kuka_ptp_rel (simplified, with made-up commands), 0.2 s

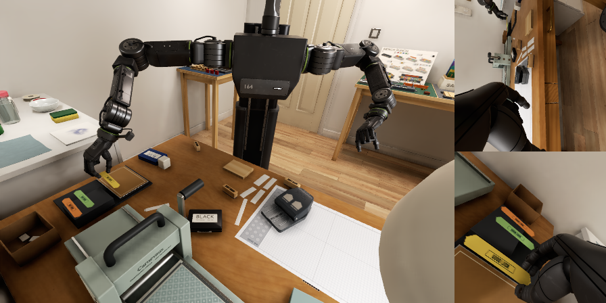R joints 95 85 -124 97 44 -44 77, 459 -537 62, 0 0 -100, 79 -61 0, 19, tips 13 22 104, 20 54 105, 5 54 105, -8 34 54, -18 33 49. L joints 84 132 -115 134 119 -28 -112, 267 402 122, 54 20 -82, -35 94 0, 48, tips 13 2 105, 12 -81 105, 5 -37 63, -8 -34 55, -18 -33 50. Torso joints 684. Base. Camera 1005 -94 520, -85 -4 -53, -7 100 4

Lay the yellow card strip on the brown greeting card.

R: PTP_REL {A1 -1.71, A2 6.21, A3 0.18, A4 7.45, A5 -5.57, A6 -0.48, A7 1.98}
R: GRIP(4.1)
L: PTP_REL {A1 -0.01, A2 -0.08, A3 0.00, A4 -0.04, A5 -0.01, A6 0.03, A7 0.05}
L: GRIP(47.4)
